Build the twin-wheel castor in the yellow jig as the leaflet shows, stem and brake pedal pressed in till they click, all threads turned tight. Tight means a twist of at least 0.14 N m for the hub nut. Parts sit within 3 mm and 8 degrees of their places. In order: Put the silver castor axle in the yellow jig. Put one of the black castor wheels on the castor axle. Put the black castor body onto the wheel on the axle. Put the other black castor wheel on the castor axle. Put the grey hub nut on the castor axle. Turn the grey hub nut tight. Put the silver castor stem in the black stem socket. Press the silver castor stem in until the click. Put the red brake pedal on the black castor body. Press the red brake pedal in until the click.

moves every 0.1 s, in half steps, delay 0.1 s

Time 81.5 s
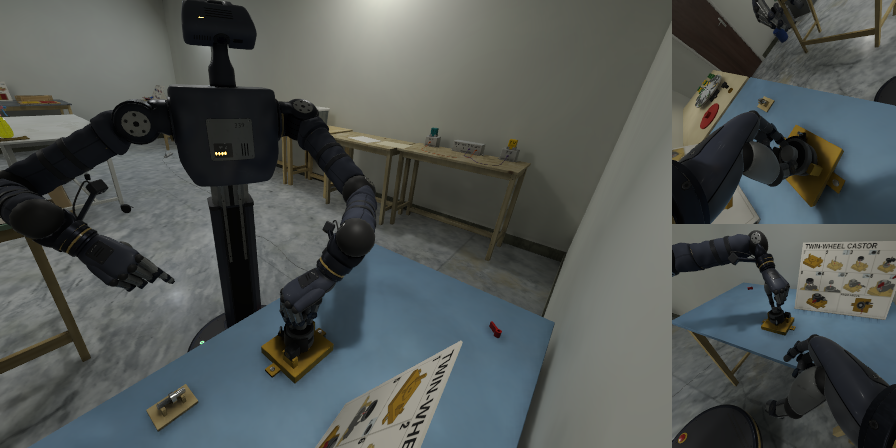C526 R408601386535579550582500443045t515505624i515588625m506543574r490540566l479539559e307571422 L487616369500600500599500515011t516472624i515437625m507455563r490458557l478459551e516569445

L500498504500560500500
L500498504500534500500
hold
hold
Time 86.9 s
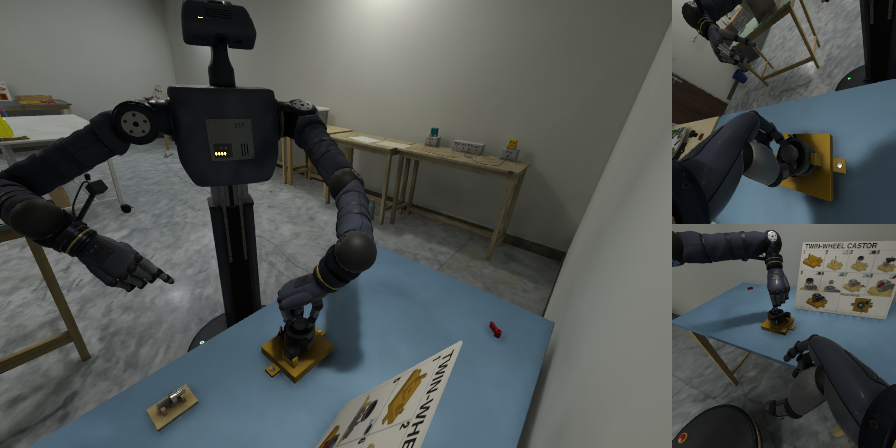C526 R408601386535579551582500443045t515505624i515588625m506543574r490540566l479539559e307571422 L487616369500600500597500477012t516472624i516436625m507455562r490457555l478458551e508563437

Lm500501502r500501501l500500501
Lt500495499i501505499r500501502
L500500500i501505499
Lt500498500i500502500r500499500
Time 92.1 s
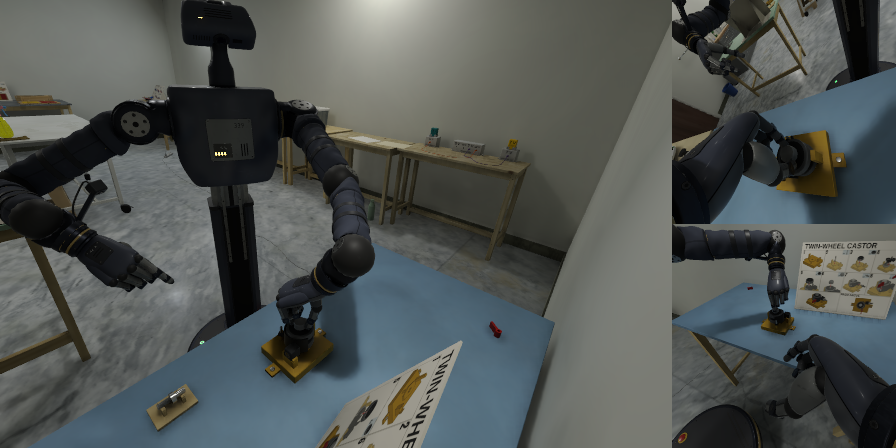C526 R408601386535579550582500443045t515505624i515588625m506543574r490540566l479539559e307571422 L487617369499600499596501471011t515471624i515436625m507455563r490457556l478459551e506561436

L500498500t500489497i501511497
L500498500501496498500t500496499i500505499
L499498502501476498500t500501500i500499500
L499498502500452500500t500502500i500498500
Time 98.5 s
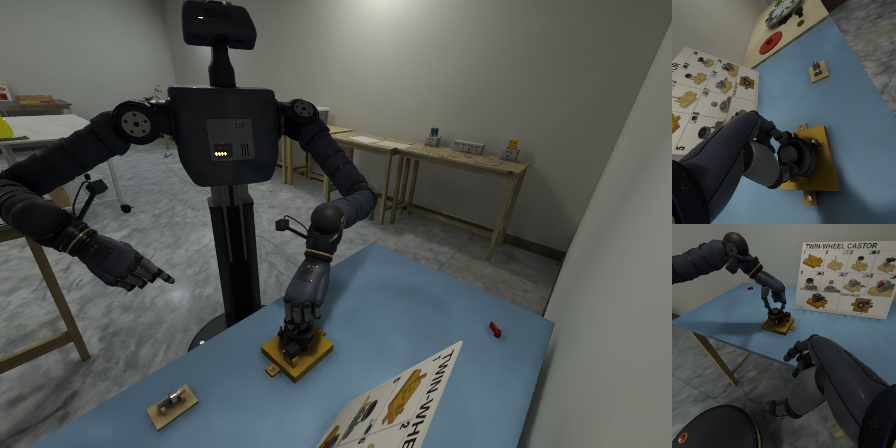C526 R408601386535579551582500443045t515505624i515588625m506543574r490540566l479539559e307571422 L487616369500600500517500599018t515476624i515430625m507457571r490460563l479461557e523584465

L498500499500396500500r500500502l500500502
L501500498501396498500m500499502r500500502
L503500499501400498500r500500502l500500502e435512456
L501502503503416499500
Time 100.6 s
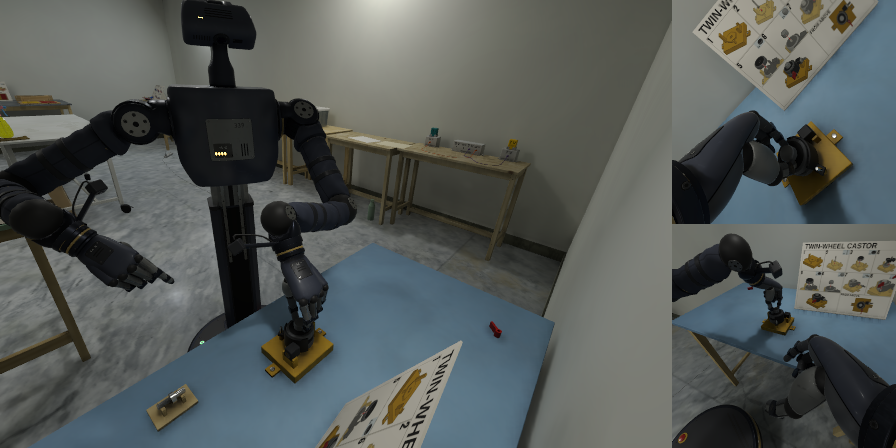C526 R408601386535579550582500443045t515505624i515588625m506543574r490540566l479539559e307571422 L488617369501600501452500588010t516471624i515435625m507456569r490460561l479460555e515588461

L501500498499600502500t499488497m500500497r500499497l500500498
L499500497499602502500
L499500497499600502500m500500497r500499498l500499498
L499500497499598502500
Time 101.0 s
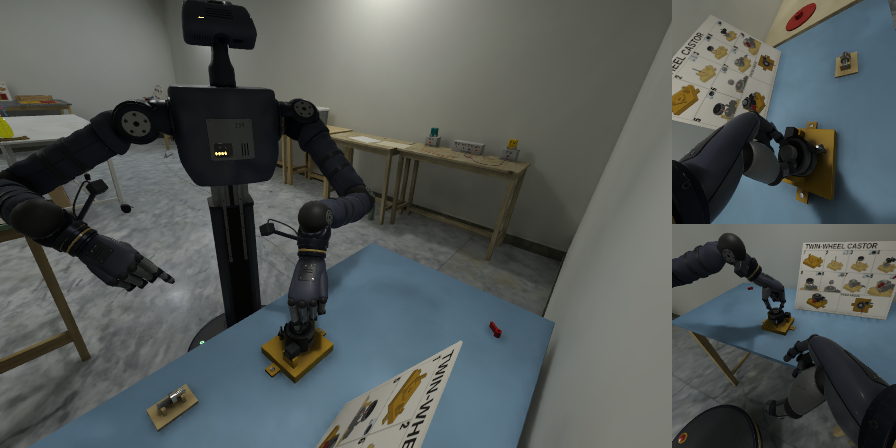C526 R408601386535579550582500443045t515505624i515588625m506543574r490540566l479539559e307571422 L488617369501600501526499596010t516471624i515435625m507456566r490459558l479460553e525581464

L498500499501598503500
L498500499501598503500m500499498r500499499l500499499
L496500498499600502500
L496500498500600500500
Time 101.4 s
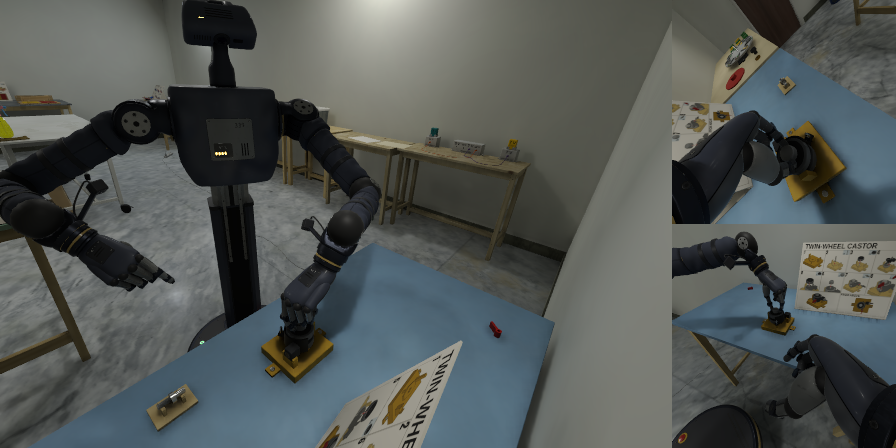C526 R408601386535579550582500443045t515505624i515588625m506543574r490540566l479539559e307571422 L487617369500600500585499553011t516470624i515435625m507455563r490458557l478459551e523574454

L497500501500600500500t498488497r499499499
L498500504500586500500
L498500504502566501500
L499500502502540501500
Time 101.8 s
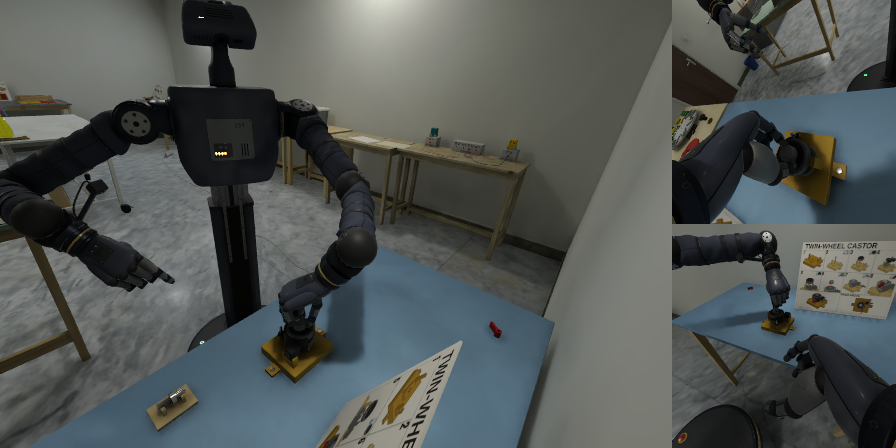C526 R408601386535579550582500443045t515505624i515588625m506543574r490540566l479539559e307571422 L487617369500600499599500488011t515471624i515435625m507455562r490457556l478459551e510564439

L499500502
hold
hold
Lt500489497i502510497
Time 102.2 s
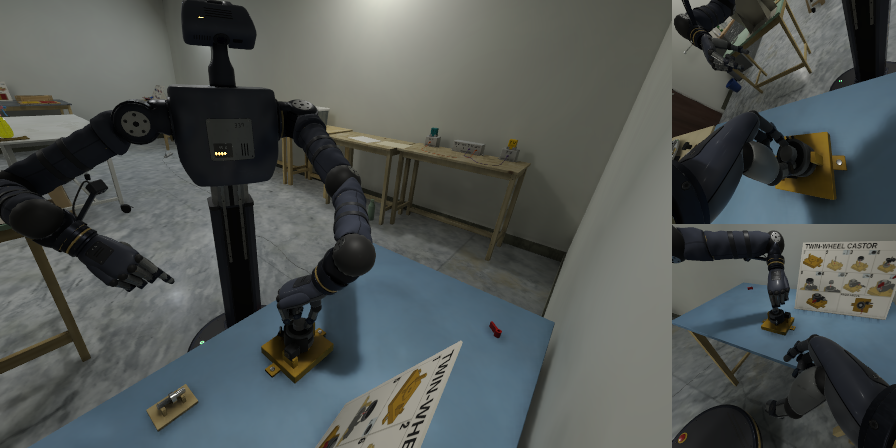C526 R408601386535579550582500443045t515505624i515588625m506543574r490540566l479539559e307571422 L487617369499600500597501476011t514471624i515435625m507455562r490457556l478459551e508562437

L500498500501496498500t500495499i501505499
L499498502501476498500t500501500i500499500
L499500502498452499500t500502500i500498500
L501500503498426499500t500503500i500497500
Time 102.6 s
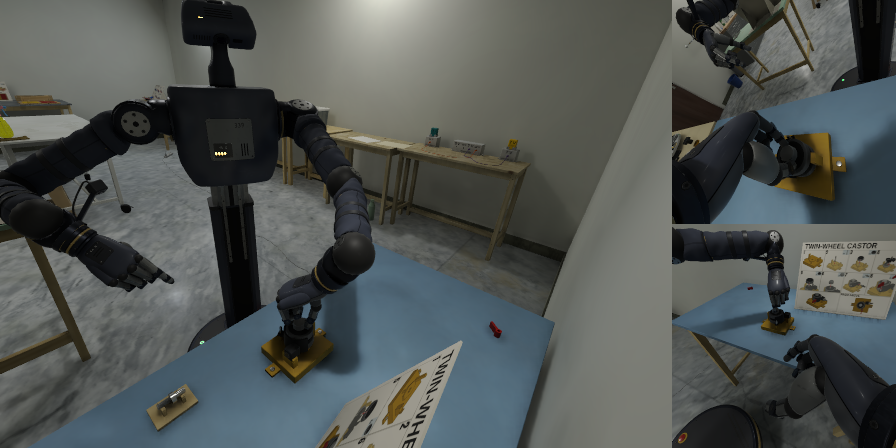C526 R408601386535579551582500443045t515505624i515588625m506543574r490540566l479539559e307571422 L487617369500600500599500489013t514472625i515433625m507455562r490457556l478459551e514567442

L501500503500408500500e563550582
L500500500499400502500i500499500
L500500500499398502500t501502500m500501503r500501502l500501501
L498500499499400502500m500501505r501503503l501502503e518544560
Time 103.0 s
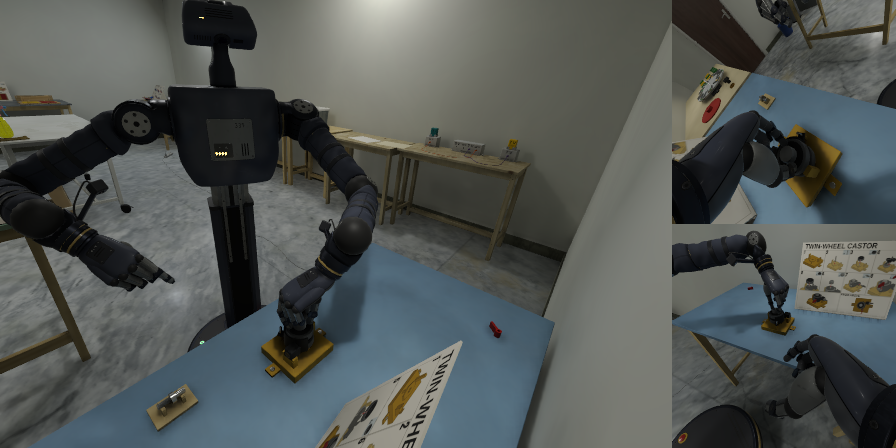C526 R408601386535579551582500443045t515505624i515588625m506543574r490540566l479539559e307571422 L487617370501600501583499556017t514475624i515431625m507455563r490458556l478459551e525576458

L498500499499402502500i500499500m500502507r500502506l501502505e497546544
L501500498500400500500m499501507l500501503
L501500498501398498500m499500505r500501503l500500502
L499500497498398499500m500500502r500500502l500500502
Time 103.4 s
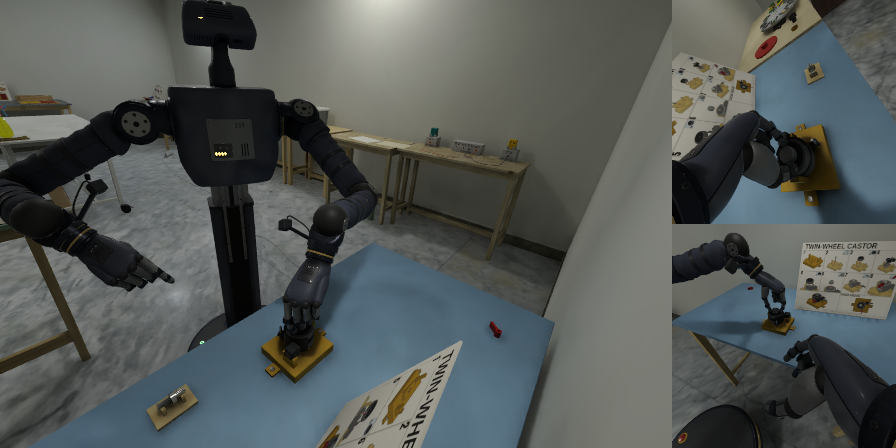C526 R408601386535579550582500443045t515505624i515588625m506543574r490540566l479539559e307571422 L487617369500600501522499598017t515476624i515430625m506457571r490460562l478461555e523585465

L501500498499398497500m500500502r500500502
L502500501501398498500r500500502
L502500501501400498500m500499502r500500502l501500502e434510453
L501502503503414499500
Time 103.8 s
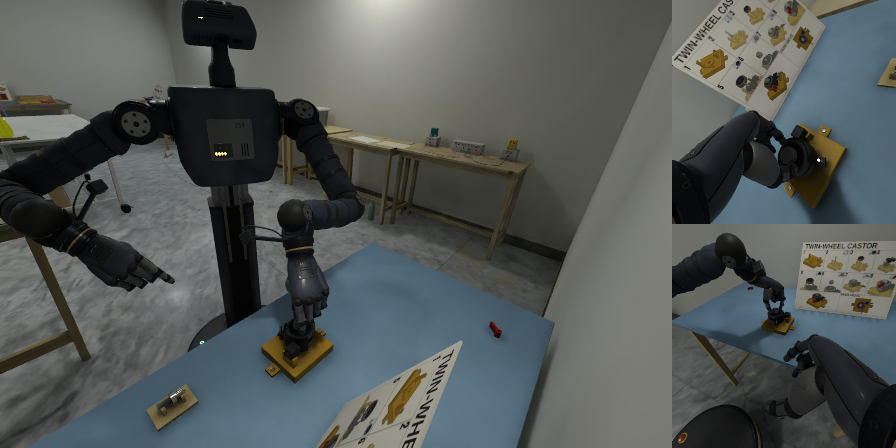C526 R408601386535579550582500443045t515505624i515588625m506543574r490540566l479539559e307571422 L487616369499600499448500585018t515476624i515430625m506457573r490460564l478461557e510590459

L501500503503434499500r500499501
L501502503504462497500l500500501
hold
L501500503501498498500
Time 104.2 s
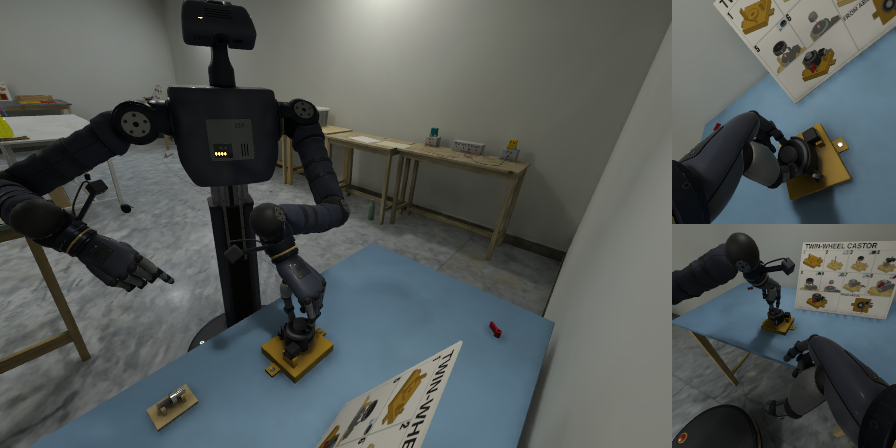C526 R408601386535579551582500443045t515505624i515588625m506543574r490540566l479539559e307571422 L487617370500600500418500558018t515476624i515430625m506456574r490460566l479461559e503590454

hold
L500500500
Lt500496500i500502500
Lt500495500i500504500
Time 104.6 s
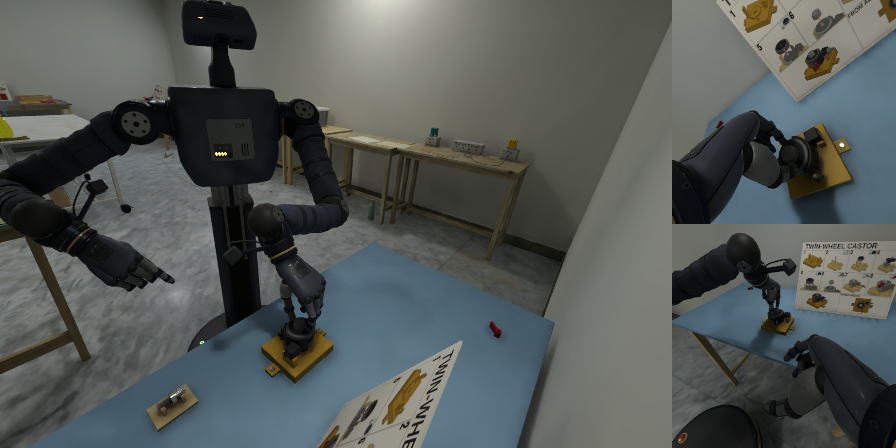C526 R408601386535579550582500443045t515505624i515588625m506543574r490540566l479539559e307571422 L487617370500600500418500558018t515476624i515430625m506456574r490460566l479461559e502590454

Lt500495500
L499500502t500495500i500504500
L499500502500502500500t500500499i500501500
Lt500496499i500504499m500500499
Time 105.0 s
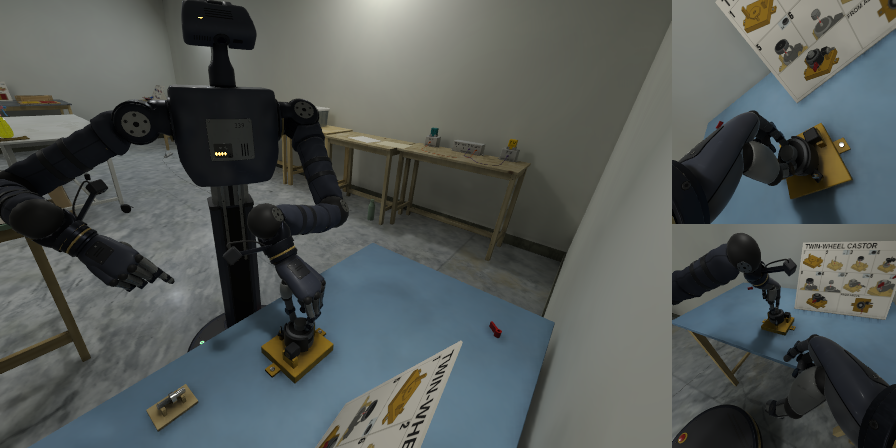C526 R408601386535579550582500443045t515505624i515588625m506543574r490540566l479539559e307571422 L487616370500600500418500558012t515471625i515433625m506456574r490460566l479461559e503590454

L500502500500504500500t501491498i501509498m500500497r500500497l500500498
L502500501500522500500t501487497i501512497l501500497
L504500500500544500500m500500497r500500497
L504500500500570500500t501487497i502512497m500500497r500500497l501499497e561492535
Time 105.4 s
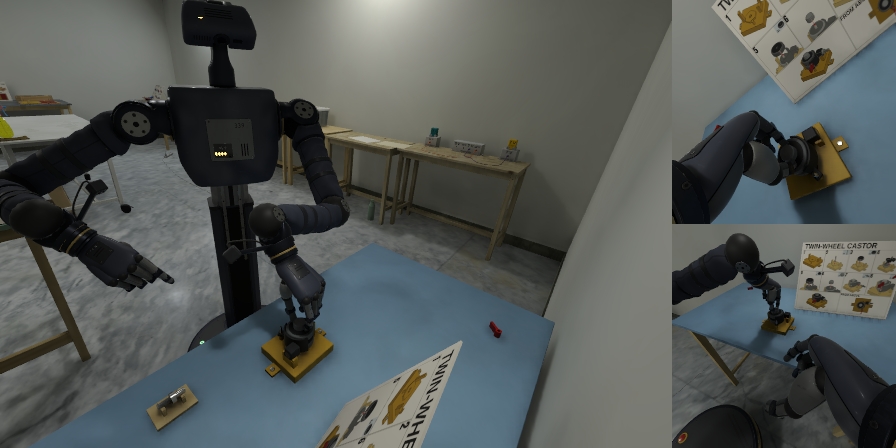C526 R408601386535579551582500443045t515505624i515588625m506543574r490540566l479539559e307571422 L487617370500600500426500568010t515470624i515434625m506456572r490460563l479461557e507590457

L503500499502592501500i502512497m500500497
L501500498501604503500m500500497r500500497l500500498
L501500498499606502500m500500497r500499497l500500498
L499500497499602502500
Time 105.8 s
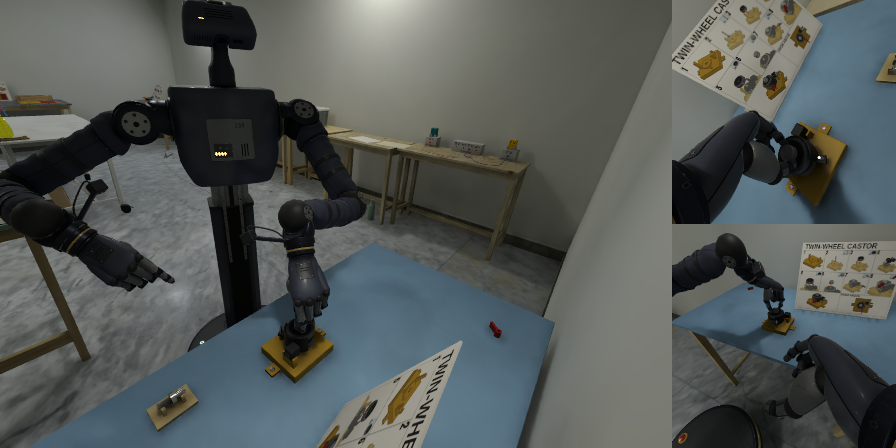C526 R408601386535579550582500443045t515505624i515588625m506543574r490540566l479539559e307571422 L488617370501600501487499599010t516470625i515434625m507456568r490460560l479460554e521586464

L499502497499600502500t500488496m500500497r500499497l500499498
L499500497499598502500e525458484
L499500497499596502500
L499500497501596503500m500499498r499499499l500499499
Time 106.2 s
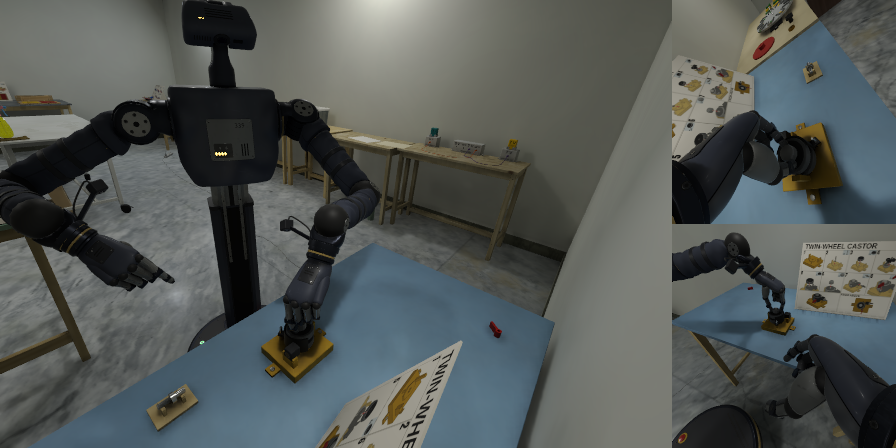C526 R408601386535579550582500443045t515505624i515588625m506543574r490540566l479539559e307571422 L487617369501600500558499581010t516470624i515435625m507456564r490459557l478459552e527577461

L496500498501598503500
L496500500499602502500
L496502500500604500500e444442415
L497500501502594501500
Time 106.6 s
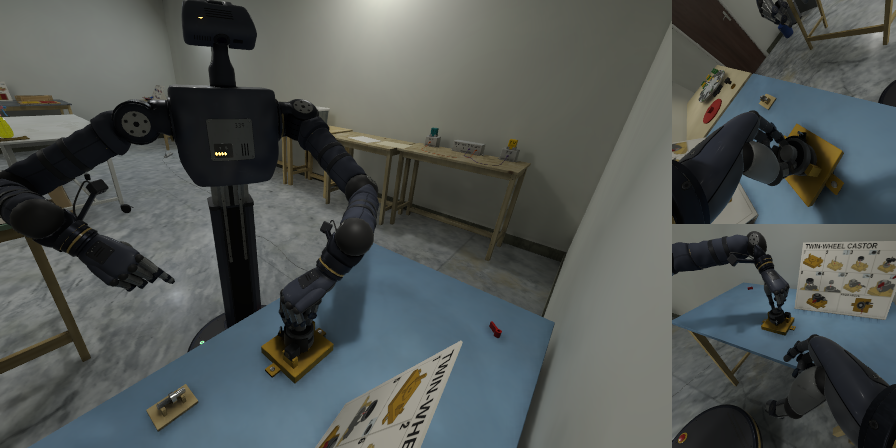C526 R408601386535579550582500443045t515505624i515588625m506543574r490540566l479539559e307571422 L487617369500600499598500519011t515471624i515435625m507455563r490458556l478458551e518568445

L498500504502576501500
L498500504500550500500
L498500504501522498500
hold
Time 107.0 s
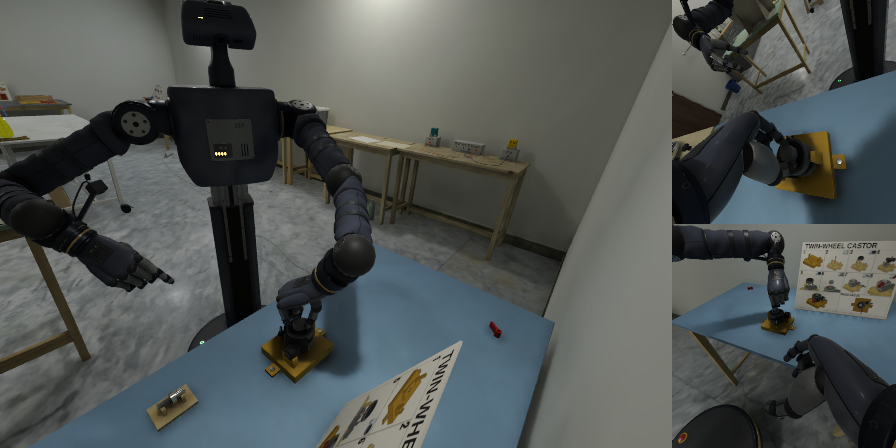C526 R408601386535579551582500443045t515505624i515588625m506543574r490540566l479539559e307571422 L487617369499600499596500471011t515471624i515435625m507455563r490458556l478458551e507560436

hold
hold
Lt500493498i501506498
Lt500499500i500501500
Lt500501500i500499500
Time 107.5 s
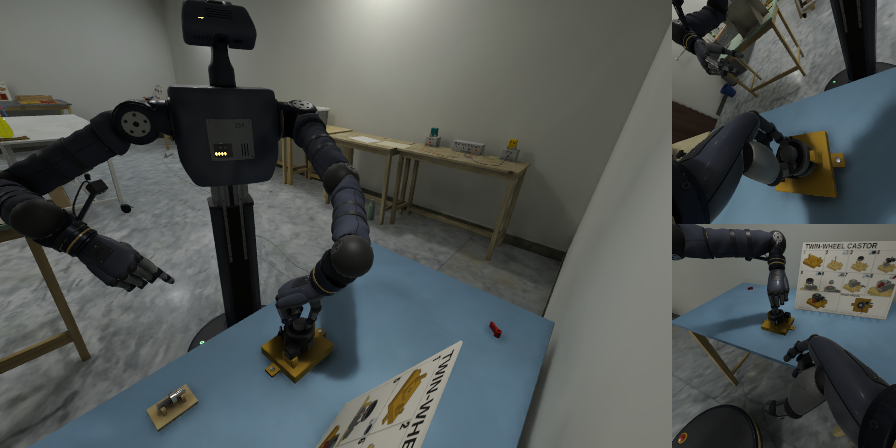C526 R408601386535579550582500443045t515505624i515588625m506543574r490540566l479539559e307571422 L487617370500600500596500470012t515471624i515435625m507455563r490458556l478458551e507560435

Lt500502500i500497500
L500500500t500503500i500496500
Lt500503500
Li500497500
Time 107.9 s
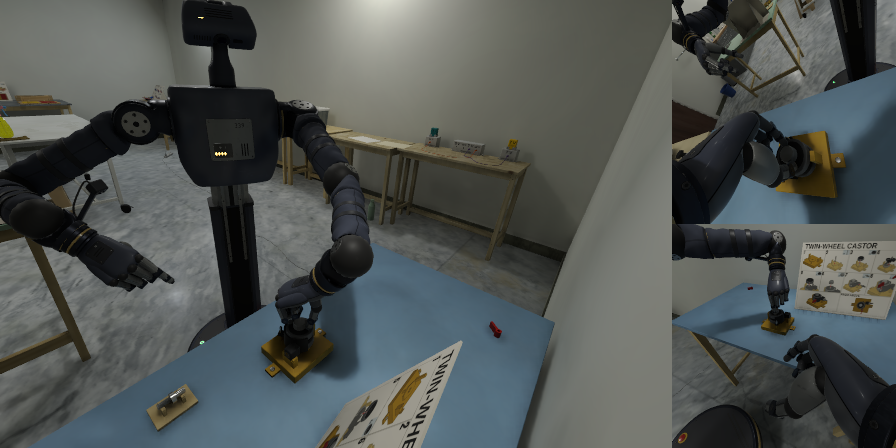C526 R408601386535579550582500443045t515505624i515588625m506543574r490540566l479539559e307571422 L487617370500600500595500470017t515475624i515431625m507455563r490458556l478458551e507560435

hold
Lt500501500i500499500m500500501
L500498500500498500500t500501500m500501505r500502503l500500503
L500494500500490500500t500501500m500502507r500502506l500501504
L500486500500478500500m500501507l501503504
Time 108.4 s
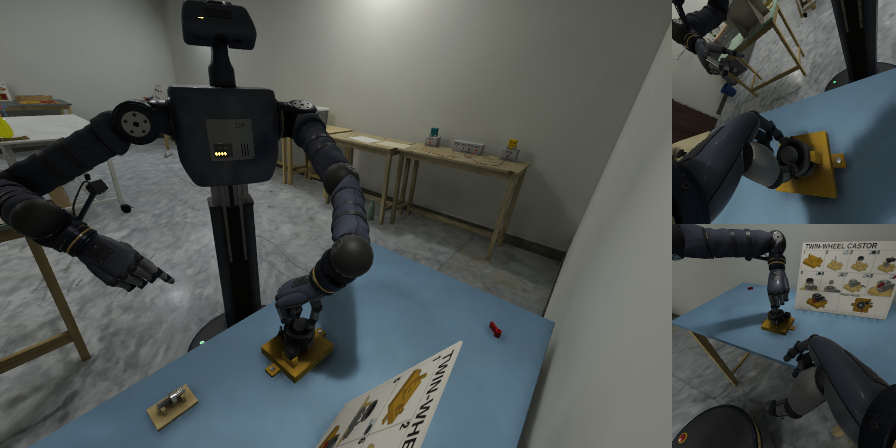C526 R408601386535579551582500443045t515505624i515588625m506543574r490540566l479539559e307571422 L487616369500600500596500473019t515476624i515429625m507456567r490460559l478459554e508561436

L502480501500472500500m500500506l501502504
L502480501500472500500r500500502l501501504
L502484501500478500500r500500502
L499492502499488502500m500500501r500500502
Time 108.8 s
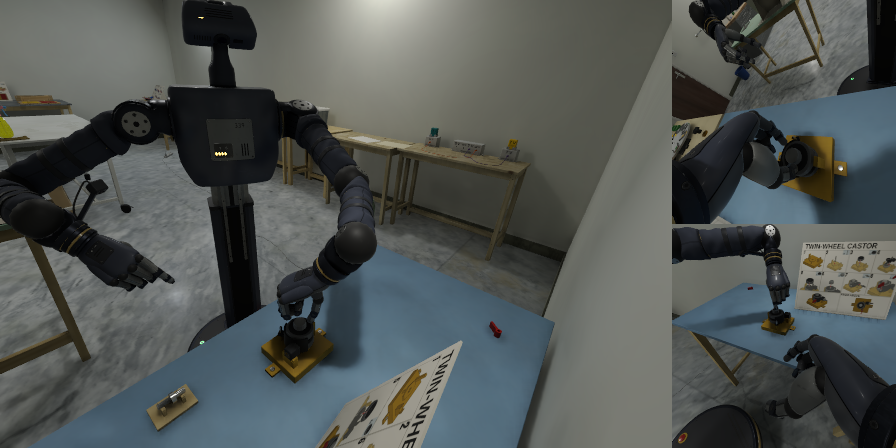C526 R408601386535579550582500443045t515505624i515588625m506543574r490540566l479539559e307571422 L487612370500600500600500493019t515477624i515429625m507457573r490460563l479461559e515564441

Lr500500502l500500501
L500500500r500500502
hold
Lt500501500i500499500m499500501
Lt500508501i501491502m499498508
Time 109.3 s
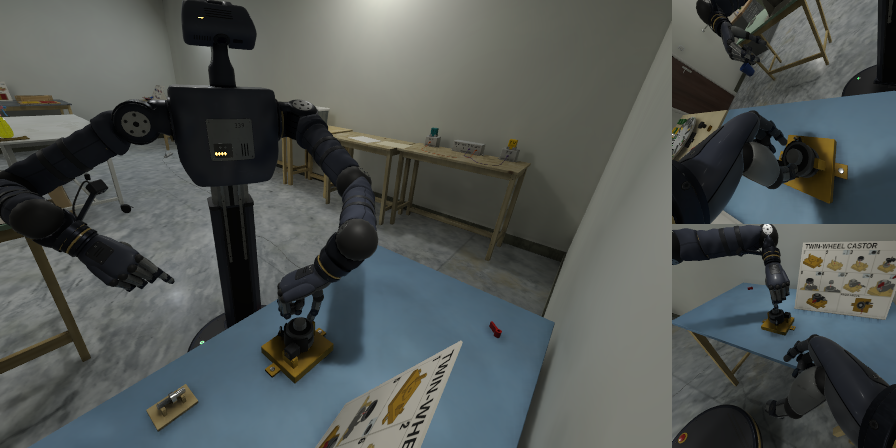C526 R408601386535579550582500443045t515505624i515588625m506543574r490540566l479539559e307571422 L487612370500600500600500495019t515477624i515429625m506457574r490460566l478461560e516564442

Lt500520502i503480502m498489532
Lt500529500i505476500m498460547
Lt500526497i506478498m500448539
Li505485497m502456516
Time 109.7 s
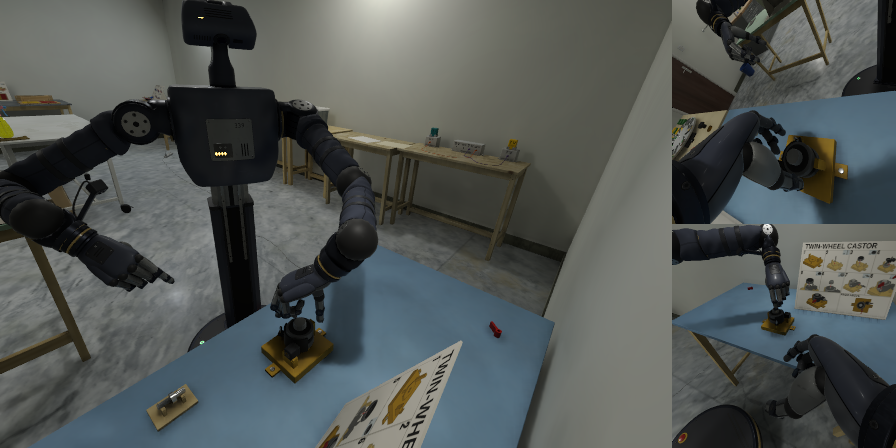C526 R408601386535579550582500443045t515505624i515588625m506543574r490540566l479539559e307571422 L487612370500600500600500494079t515505625i520402626m504421623r490460566l478461560e516564442

Lm502475502
Lm501487499
Li501499500
L500500500500494500500t500488501i501510501m500509500
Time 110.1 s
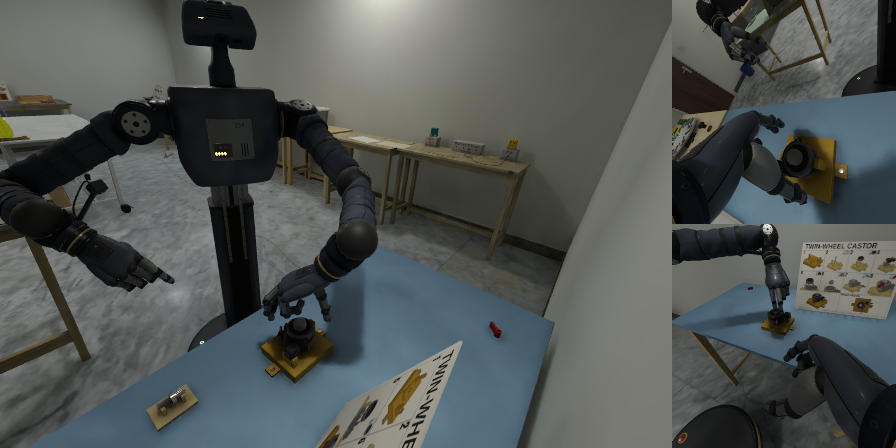C526 R408601386535579550582500443045t515505624i515588625m506543574r490540566l479539559e307571422 L487612370500600500600500494096t515512623i523394624m506394625r490460566l478461560e516564442

L501502503500476500500t500483501i500515501m500513500e525508521
L501504503500456500500t500485501i500513500m500512500
L503504504500438500500t500486500i500511500m500512500
L501504503500428500500t500486500i500512500m500512500
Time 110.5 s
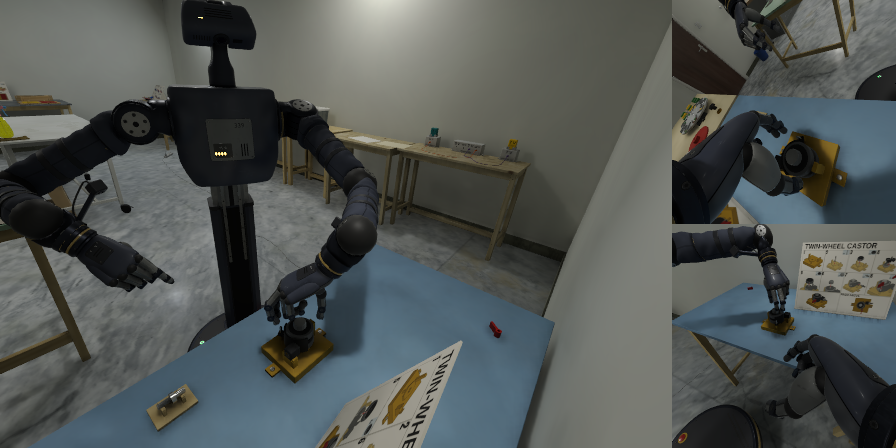C526 R408601386535579551582500443045t515505624i515588625m506543574r490540566l479539559e307571422 L487613370500600500597500525067t515493624i524411625m506410625r490460566l478461560e523568450

L499504502500424500500t500488500i500512500m500512500
L498502499500422500500t500496500i500510500m500511500
L498504499500422500500t500498500i500505500m500505500
L500504500499422502500t500502500i500501500m501500500
